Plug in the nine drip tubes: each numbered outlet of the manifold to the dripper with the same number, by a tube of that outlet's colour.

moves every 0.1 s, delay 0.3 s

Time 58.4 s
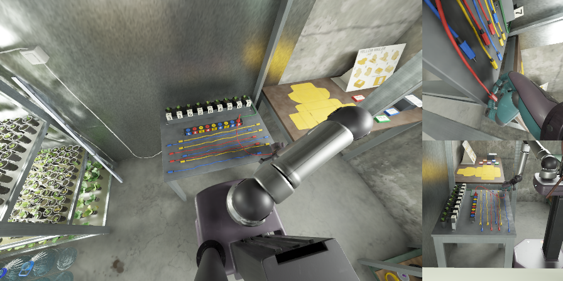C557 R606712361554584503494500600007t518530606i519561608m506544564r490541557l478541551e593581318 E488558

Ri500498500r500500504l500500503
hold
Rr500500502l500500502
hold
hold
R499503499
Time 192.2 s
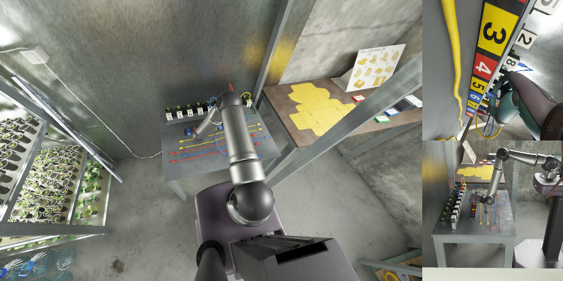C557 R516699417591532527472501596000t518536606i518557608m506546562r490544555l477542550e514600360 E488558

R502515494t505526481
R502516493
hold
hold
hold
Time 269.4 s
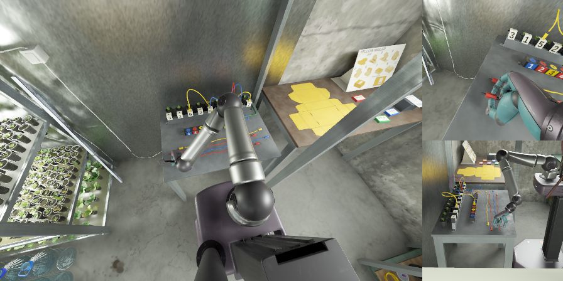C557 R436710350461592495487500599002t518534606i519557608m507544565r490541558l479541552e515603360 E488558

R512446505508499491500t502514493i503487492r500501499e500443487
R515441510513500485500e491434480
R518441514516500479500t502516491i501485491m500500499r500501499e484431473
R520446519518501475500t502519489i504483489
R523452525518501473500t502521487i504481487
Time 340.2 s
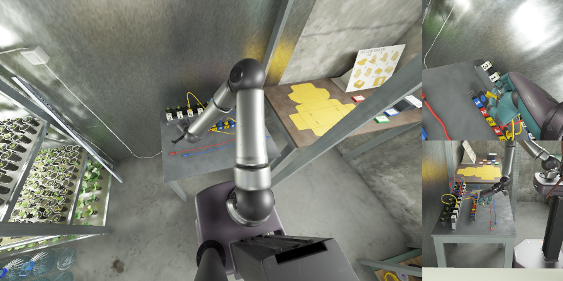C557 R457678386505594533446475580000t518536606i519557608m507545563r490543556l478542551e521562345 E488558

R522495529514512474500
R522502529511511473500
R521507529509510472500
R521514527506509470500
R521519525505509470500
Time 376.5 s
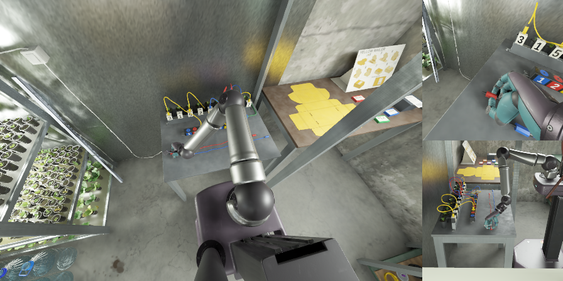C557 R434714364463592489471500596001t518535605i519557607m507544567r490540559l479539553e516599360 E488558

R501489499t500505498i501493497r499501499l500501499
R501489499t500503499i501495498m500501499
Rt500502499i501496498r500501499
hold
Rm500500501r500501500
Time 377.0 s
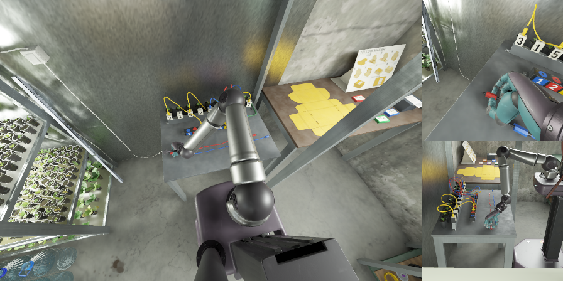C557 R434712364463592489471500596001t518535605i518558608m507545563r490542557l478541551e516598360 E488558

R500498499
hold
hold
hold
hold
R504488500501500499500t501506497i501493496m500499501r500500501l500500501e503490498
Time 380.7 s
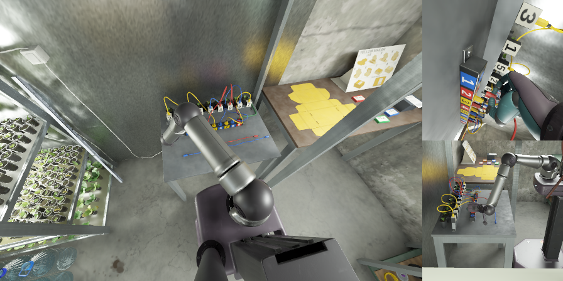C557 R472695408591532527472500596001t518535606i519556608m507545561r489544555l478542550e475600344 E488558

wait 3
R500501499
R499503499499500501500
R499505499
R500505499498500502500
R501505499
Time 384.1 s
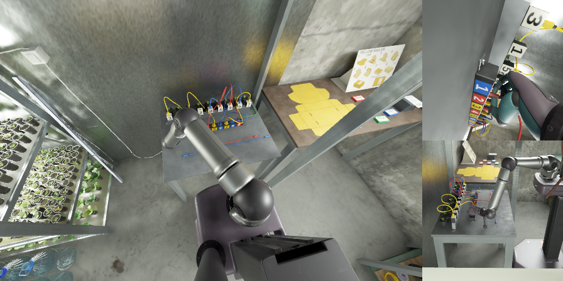C557 R471702408589535528472493596000t514538604i518559608m507545563r490543556l478542551e474606345 E488558

R500499500t502507496i502491496
R500498500t500499500i500501500
R499497499t500497500i500503500
R493490496t500495502i499505500
R486480493t502492502i499507499m500499505r500498504l500498503
R484463491t503493501i499505499m500499506r500499504l501497505
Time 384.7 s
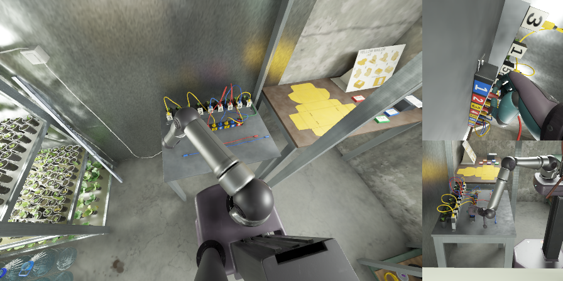C557 R471701408589536528472495596001t514536605i518559608m507545563r490543556l478542551e474605345 E488558

R490448490500500501500t503497500i500502500m500500506r500498507l501497505
R503438491499500503500m500500506r500500504l501499504
R516434492498500504500m500500505r500501503l500500504
R530436494497500506500r500500502
R540440495497500508500m499500502r500500502
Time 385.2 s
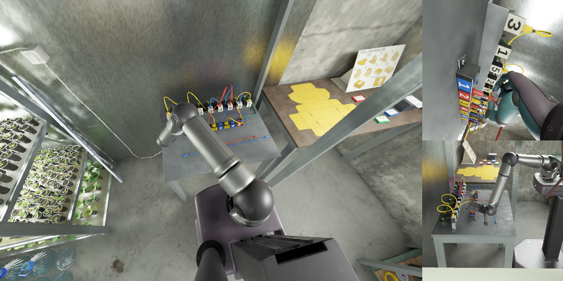C557 R467690405589536528472495596012t517528606i517566608m507544569r490541562l478539556e473598343 E488558

R549447495497501509500l501500501
R556453494496501509500m500500501r500499501
R562461494496501509500r500499501
R566468494496500509500
R568475494496500509500
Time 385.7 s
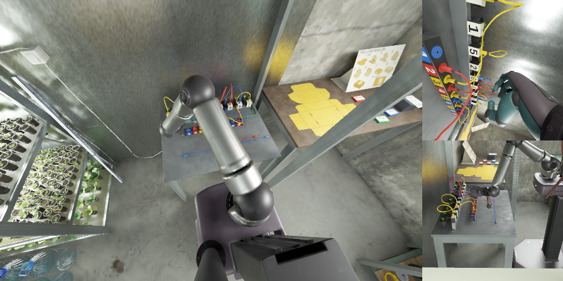C557 R479666403585545527472495596011t517528606i518566608m506544574r490541565l479539559e487570340 E488558

R570480494496501510500e552462480
R572486493496501510500
R573490493496501510500
R573495493496500509500
R573498494497500509500
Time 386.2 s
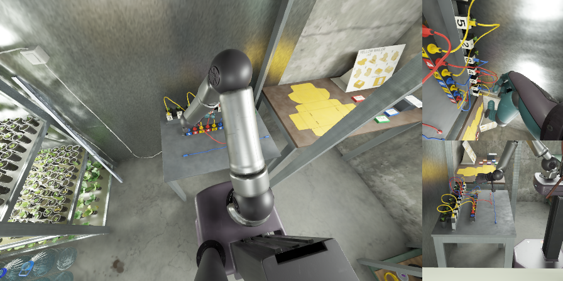C557 R505655400578557524473497596011t517529606i518566608m506544574r490540566l479539559e507550332 E488558

R572502494497500509500
R573506493496501510500
R572512493496501510500e541496491
R571517493496501510500e545501496
R568523494496501510500e549508502
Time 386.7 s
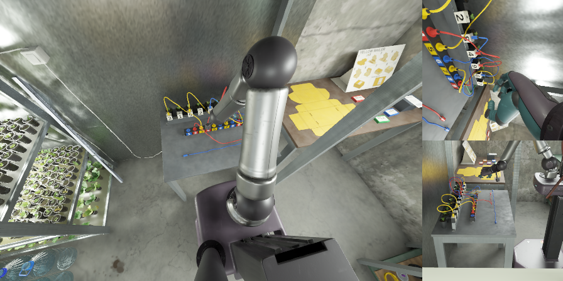C557 R530654398571567521473498596011t517529606i518566608m506544574r490540566l479539559e524540323 E488558

R565529494497500510500
R560537495497500509500
R554544495497500508500
R546551496498500507500
R538555496498500506500e556544518
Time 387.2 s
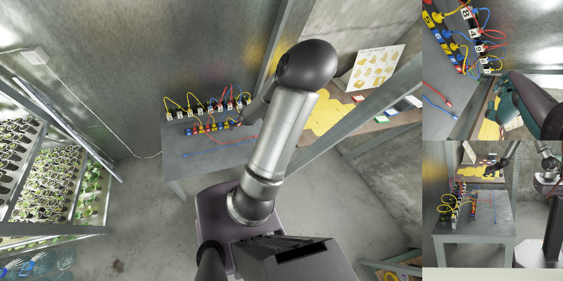C557 R560663395560578517475499597011t517529606i518566608m506544574r490540566l479539559e541541321 E488558

R527551497e547543517
R518543497
R509531498
R505521499
R502513499
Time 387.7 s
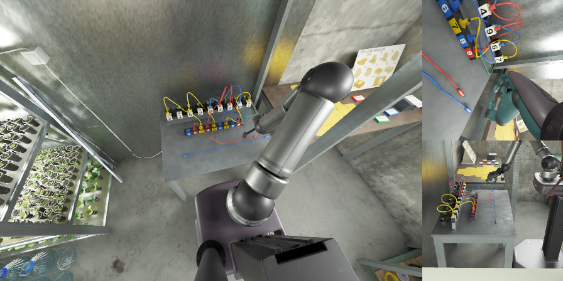C557 R576684393553584514475500597011t517529606i518566608m506544574r490540566l479539559e563555327 E488558

R501507499
R500505499
R500503499
hold
hold
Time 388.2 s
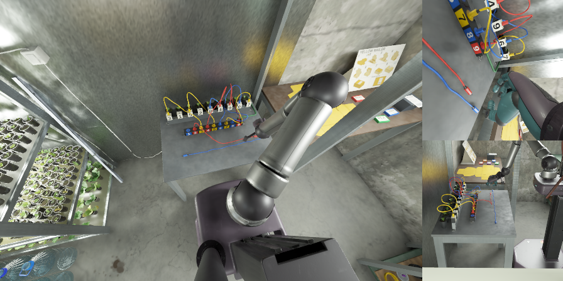C557 R578692392553584514475500597011t517529606i518566608m506544574r490540566l479539559e569563331 E488558

R500500499
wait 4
R499500499
R498500499
hold
hold
hold
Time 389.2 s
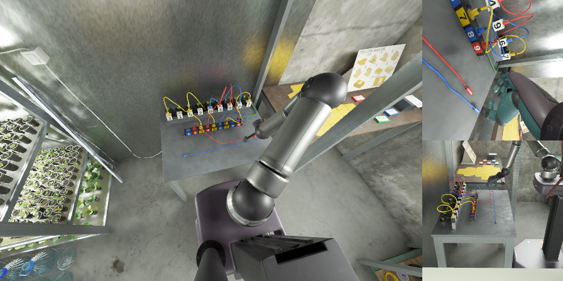C557 R578693393553584514475500597011t517529606i518566608m506544574r490540566l479539559e570564331 E488558

hold
R498509501500501500500
R497520503500502500500
R495532505500504501500
R494539506500504501500e502537523
R495538505500504500500e502537521
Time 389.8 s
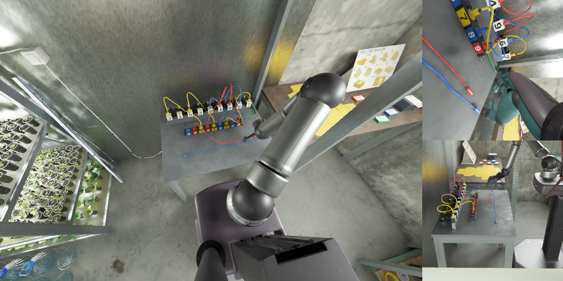C557 R577694393553584514475500597011t517529606i518566608m506544574r490540566l479539559e569565332 E488558

R496534503500503500500
R498526502
R499521500
R499515500
R499511499
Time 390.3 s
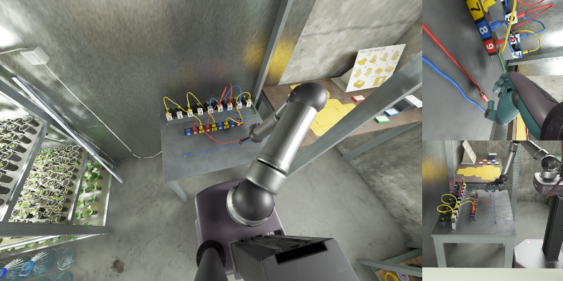C557 R575708395553584511480500598011t517529606i518566608m506544574r490540566l479539559e570577340 E488558

R499507499
hold
hold
hold
Rt501500500
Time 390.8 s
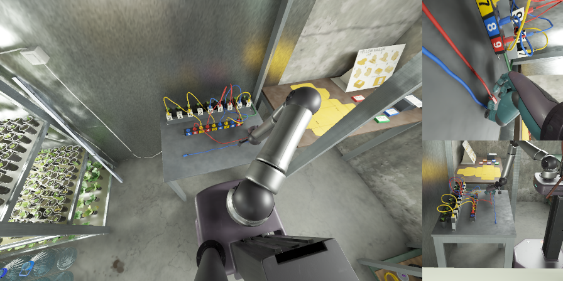C557 R575713395553584511481500598011t517528606i518566608m506544574r490540566l479539559e571584342 E488558

Rt501505500i501495500
R500501499i500495500
hold
R500501498i501496501
Ri501496501
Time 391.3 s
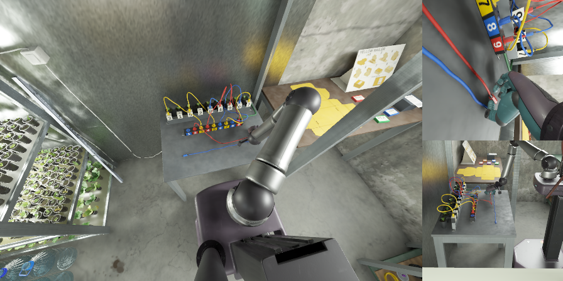C557 R575713396553584511481500598009t517529606i518564607m506544574r490540566l479539559e571584343 E488558

Rt501499500i501496501
Rt500497500i500495500
Ri500495500
Rt501502499i500499499
Rt501507498i501497498m500500498r500500499l500500499
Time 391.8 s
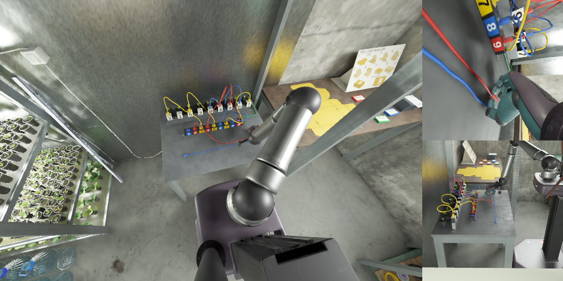C557 R575713396553584511481500598004t517532606i519559608m507544574r490540566l479539559e571584343 E488558

Rt501510496i501494496m500500497r500500497l500500497
Rt501510496i501492496m500500497l501500497
Rm500500497r500500497
Ri502491496m500500497r500500497l501501498
Rm500500497l500500498
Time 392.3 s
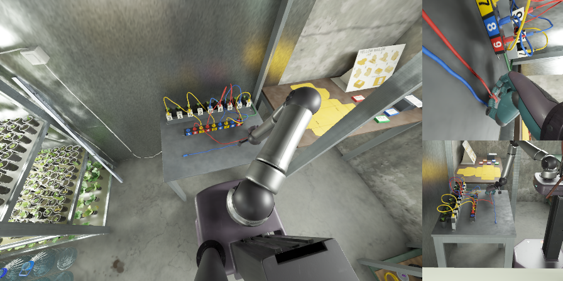C557 R575713395553584511481500598002t517533606i519558607m507544573r490540564l479539558e571584343 E488558

Rt501509496m500500497r500500497l500500498
Rm500500497l500500498
Rm500500497r500501497l500501498
R499500498
R499498498i501490495m500500497l500501498
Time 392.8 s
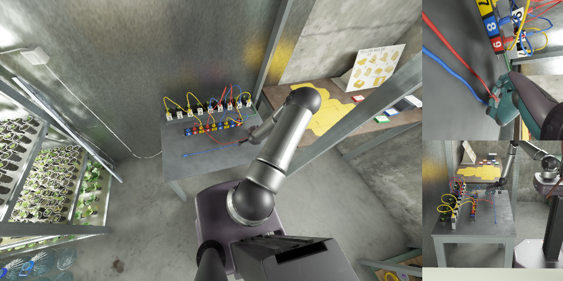C557 R576713395553584511481500598002t517534606i519558607m507544568r490540560l479539554e571584343 E488558

R499495498
R499491498m500501498r500501499l500501499
R500489499t501506497i501492496l500501499
R500491499t501504498i501495498
R500494499r499501499
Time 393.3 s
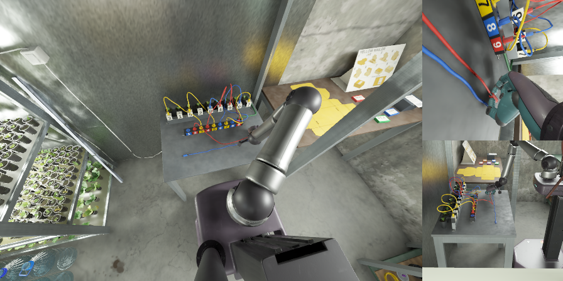C557 R575713395553584511481500598002t517534606i518558608m507544563r490541557l478541552e571583342 E488558

hold
Rm500500501r500501500
hold
hold
R499488500t500507497i501491496m500500501r500500501l501499501
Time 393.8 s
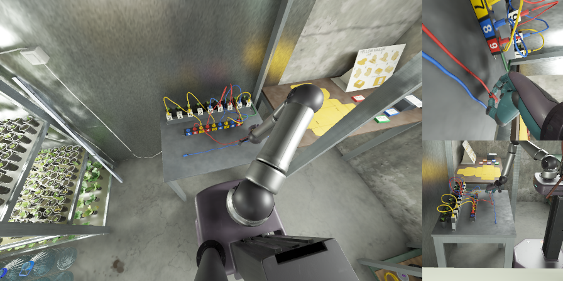C557 R575710395553584511480500598002t518534606i518558608m507545563r490542556l478542551e570580341 E488558

R498475500500501501500t501512494i503487493e496478491
R496457502501503504500t501514492i503486491l500500501e493462483
R493444503502506507500t501515492i503485491m500500499r500500499l500501500e491451475
R489436505503510513500e489446468
R485433507505514518500
R483435508506517522500m500500499l500500499
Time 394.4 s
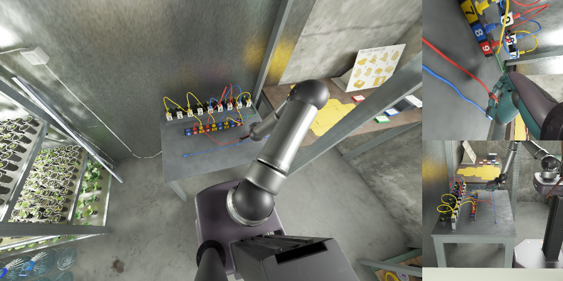C557 R575702395552585510482499598002t518534606i518557608m507545564r490543557l478541552e569575339 E488558

R480439509507518524500
R476444511508518525500
R473448512510518525500
R468453514511518525500
R463457516512518524500e496485481
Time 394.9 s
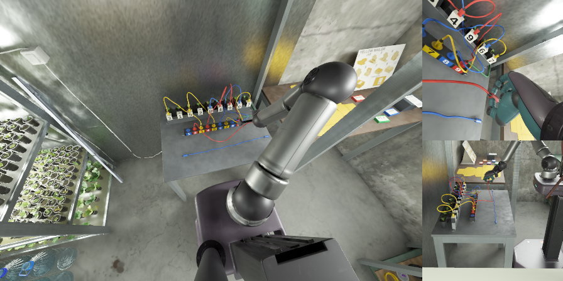C557 R568677399530595509504489599001t516534606i519557609m507545563r490543556l478542551e564554326 E488558

R458463518512518524500
R453468520511517524500
R450473521512517525500t504514493
R447478522512517524500
R445484522514518524500
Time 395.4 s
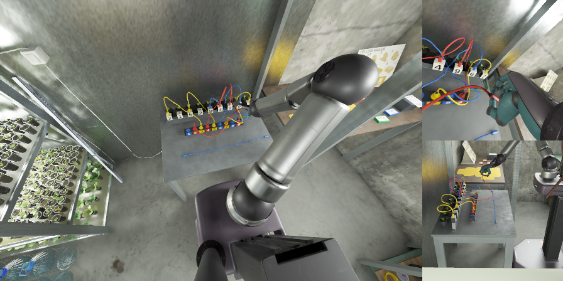C557 R553659406501598521534480592001t516535606i519557609m507545563r490543556l478542551e560545317 E488558

R444489523515518523500
R443493522516518522500e507530534
R443497523517517521500
R443500522517517521500
R443504522518518521500
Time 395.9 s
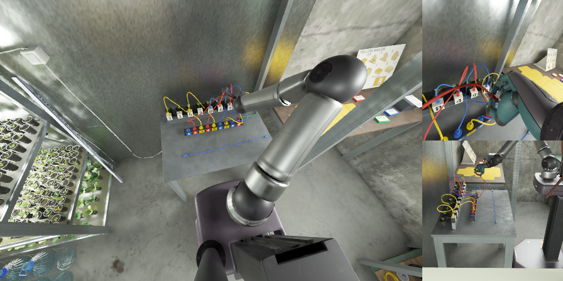C557 R533652416480590539559479578001t518534606i519557609m507545563r490543556l478542551e560548321 E488558

R444507521518518521500
R444511520518518521500
R446515520518518520500
R447520520519518519500
R447527520519519518500t503516492i503485490e447570542
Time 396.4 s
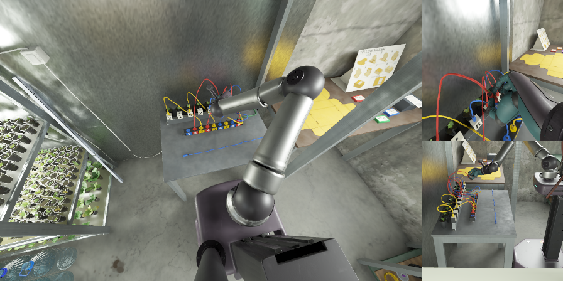C557 R508652428469567567583484554001t518534606i519557609m507545563r490543556l478542551e558564338 E488558

R448535519519518516500t502514493i502486491
R453545517516515513500t502516492i503485490
R461551513513512510500
R473549509t502519489i504482487
R484541505504504504500t502516492i503485490r499501499
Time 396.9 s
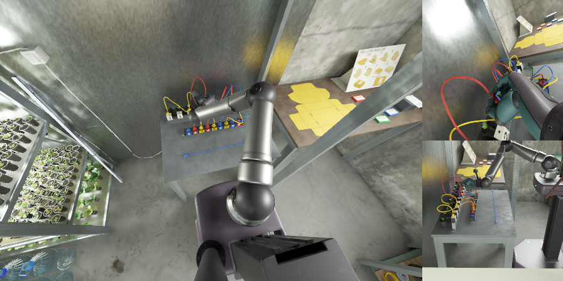C557 R487661438476540589596496528001t518534606i518557608m507545563r490543556l478542551e541588356 E488558

R493530502t502518489i504482487
R498520500t502514492i503485490
R500513500t502514493i503486491
R501508500
R501506500i503486491
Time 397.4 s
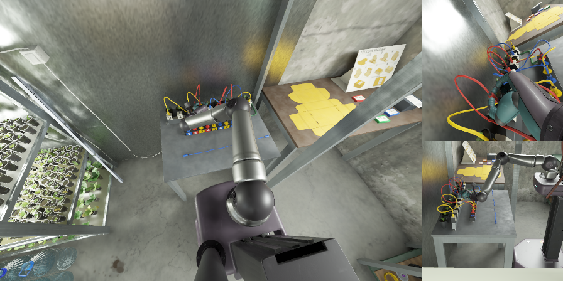C557 R479677442481530594598500519001t518535606i519557609m507545563r490543556l478542551e525610361 E488558

R501504499
hold
hold
hold
hold
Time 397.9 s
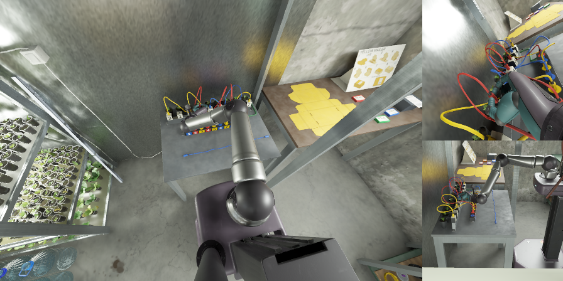C557 R478681442481530594598501520001t519534606i519557609m507545563r490543555l478542551e523613361 E488558

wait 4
R501499499501500500500
hold
R502499500
hold
hold
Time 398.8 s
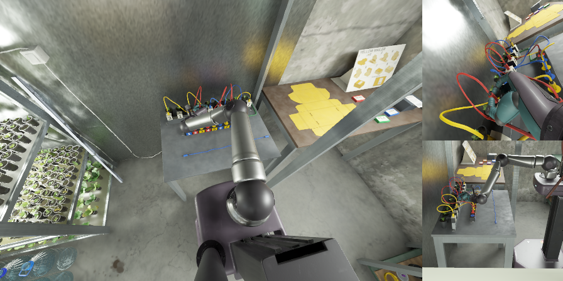C557 R478681442481530594598501519001t519534606i519557609m507545563r490543555l478542551e523613361 E488558

R501501499500500497500
R501503499500500495500
R500505499500500493500
R500506500501500493500
R501506500t501515491i503484489
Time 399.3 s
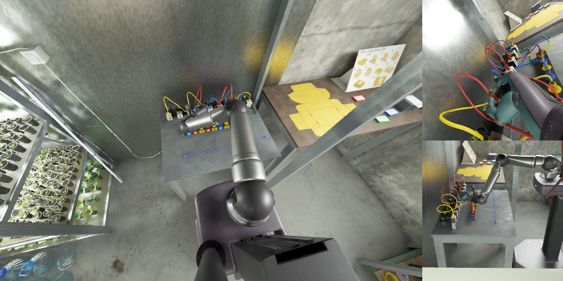C557 R479681442481529594598500519001t519534606i519557609m507545563r490543555l478542551e523613361 E488558

R501506499t501518490i504482487
R501506499t502522486i505479485
R501505498t502524484i505477483
R501505498t503527481i506475480
R501506498t503529479i507474477
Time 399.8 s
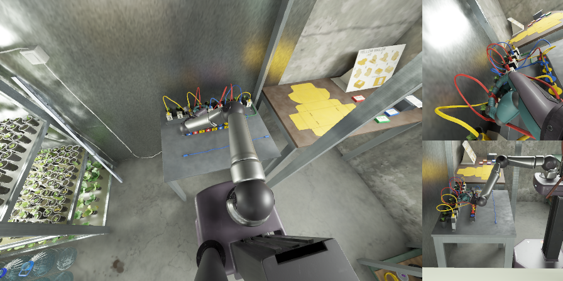C557 R479684442484531594598492519001t519535606i519557608m507545563r490543555l478542551e520615361 E488558

R501507498
R501508498500499500500i507473477
R501507497
hold
hold
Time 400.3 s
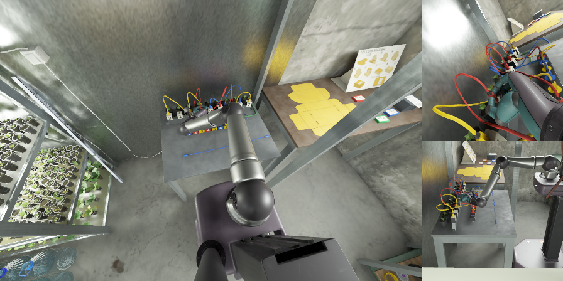C557 R478685442484530594598492519000t519535606i518557609m507545563r490543555l478542551e519617361 E488558

hold
hold
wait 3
R500503496498500494500
R499501495496501488500
R499501495496501488500
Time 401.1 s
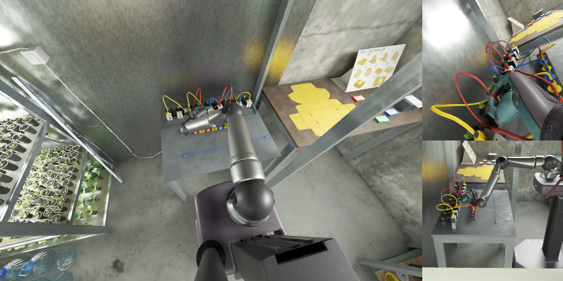C557 R478686442484531594598492519000t519536606i518557609m507545563r490543555l478542551e519617361 E488558

R499501495498501492500
R500503496
R501506496
R500508496
R500511495
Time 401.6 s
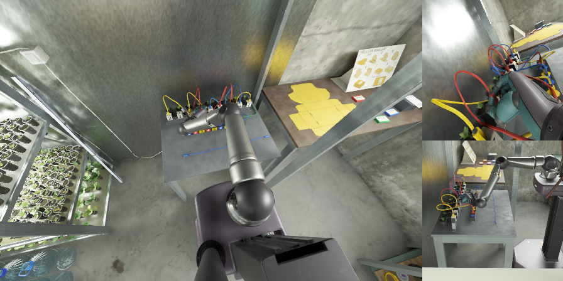C557 R478686442489536593597483519000t520536607i518557609m507545563r490543555l478542551e517616361 E488558

R499514495
R498516495
R498517495
R497518495
R498515495
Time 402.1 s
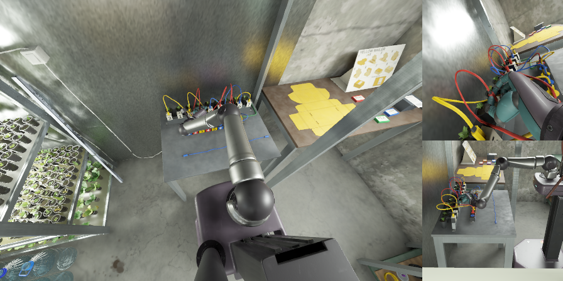C557 R478687442489535593597481518000t521537606i518558609m507545563r490543555l478542551e515618361 E488558

R498514495
hold
hold
hold
R500505498t499513491i504482490
R502498500t499500500i500499500
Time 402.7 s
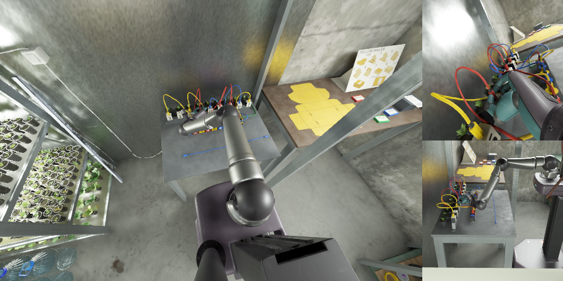C557 R477689442490535593597481518000t523539605i518560609m507545563r490543555l478542551e514619361 E488558

R502497501t500498500i500502500
R502496499t500496500i500504500
R503491490t499491500i500507499m500499503r500499502l500499501
R504483478t496490501i499506499m500499507r501496504l501497503e512487502
R506471464500498500500t495493501i499502499m500498507r500499505l500499504
R506461455498495500500t496498501i500499500m500499507r500499503l501499503
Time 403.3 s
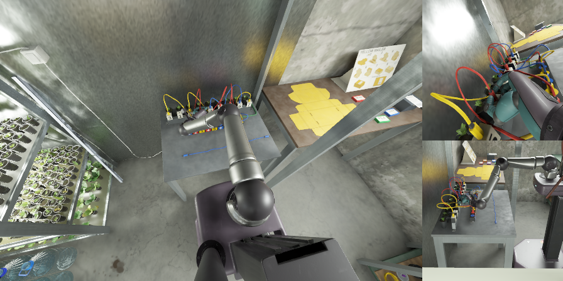C557 R478688442489537592597482519002t523537605i518562609m507545563r490543555l478542551e516618361 E488558

R506451452495490500500m500500505r500500506l501500506
R504446453492484500500i500499500
R501442456489479499500t499500500r500499505
R498441457487475498500r500500502e548424478
R494444455486473496500m500500501e546426472
